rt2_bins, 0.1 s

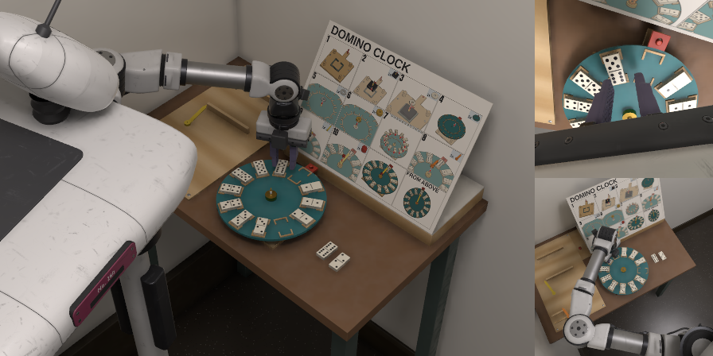R 729 -78 67, 0 0 -100, 22 -98 0, 29. Base. Camera -527 -735 1422, 62 35 -70, 47 -88 -2

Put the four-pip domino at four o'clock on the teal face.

0 117 114 129 128 128 118 195 128 128 128
